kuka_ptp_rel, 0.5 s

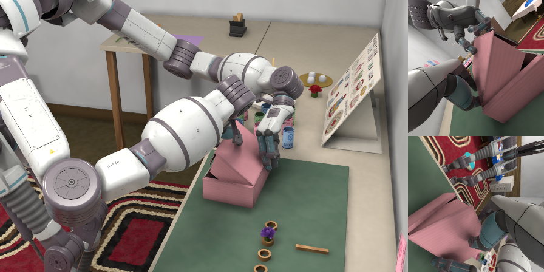R joints 72 35 -57 105 95 -85 -134, 601 19 146, 29 62 -73, -95 9 -29, 26, tips 22 27 153, 22 92 155, 9 55 93. L joints 62 31 -42 83 97 -70 -84, 727 52 74, 17 -35 -92, 25 92 -30, 8, tips 22 -38 154, 23 -79 155, 9 -54 93. Torso joints 482. Base. Camera 872 -1222 900, -23 84 -50, 97 25 -2

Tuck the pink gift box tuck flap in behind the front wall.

R: PTP_REL {A1 0.15, A2 -0.33, A3 -0.08, A4 -0.78, A5 0.13, A6 -0.25, A7 -0.28}
R: GRIP(24.2)
R: SET_index({index_x 1.0, index_y -2.5, index_z -0.3})
L: SET_index({index_x 0.0, index_y 1.1, index_z -1.0})
